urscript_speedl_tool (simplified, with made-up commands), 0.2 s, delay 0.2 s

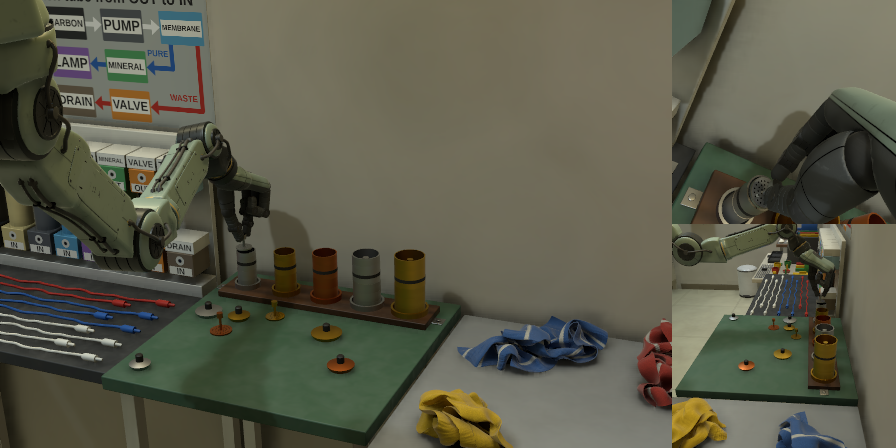R -215 757 1959, 2 100 3, 57 -4 82, 0, tips 20 41 149, 23 66 150, 8 54 75, -14 52 68. Base. Camera 895, -1 36 93, 100 4 0

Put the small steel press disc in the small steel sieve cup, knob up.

speedl(in_tool([0.003, 0.003, 0.019, 0.00, 0.00, 0.00]), a=5)
rq_move(254)
set_thumb([0.000, 0.000, 0.000])
set_index([0.000, 0.000, 0.000])
set_middle([0.000, 0.000, 0.000])
set_ring([0.000, 0.000, 0.000])
set_base([0.000, 0.000, 0.00])
